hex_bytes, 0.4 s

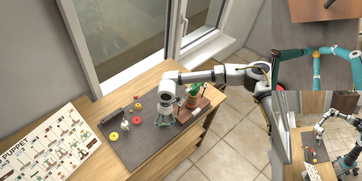R 93 924 526, 0 100 0, 5 0 -100, 13, tips 0 -13 199, 10 6 199, -12 7 199. Base. Camera 950, -5 76 65, 100 7 0

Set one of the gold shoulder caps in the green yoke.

8107F95BD800800800FFF800800800800800800800800800800800800
